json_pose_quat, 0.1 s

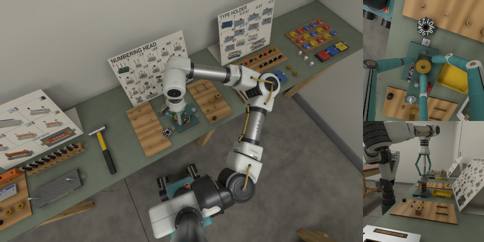R 437 -109 130, 0 0 -100, 100 -8 0, 37, tips 0 -25 200, 22 13 200, -21 12 199. Camera 143 -26 868, 34 -12 -93, -35 -94 0
{"arm": {"position": [0.437, -0.109, 0.130], "rotation": [0.002, -0.735, -0.678, -0.001], "gripper": 0.037, "thumb": [0.000, -0.025, 0.200], "index": [0.022, 0.013, 0.200], "middle": [-0.021, 0.012, 0.199]}}

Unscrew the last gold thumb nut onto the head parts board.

{"arm": {"position": [0.436, -0.109, 0.131], "rotation": [0.002, -0.910, -0.414, -0.001], "gripper": 0.038, "thumb": [0.000, -0.026, 0.200], "middle": [-0.022, 0.013, 0.199]}}
